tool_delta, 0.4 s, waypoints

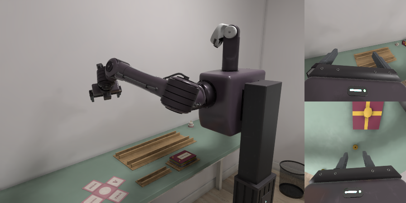R 559 568 1697, 0 100 0, 13 0 99, 46. L -230 227 993, -22 56 80, 95 -8 32, 110. Base. Camera 648, -1 25 97, 100 3 0

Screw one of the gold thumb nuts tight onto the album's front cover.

R503500569 L500500501 B500500500
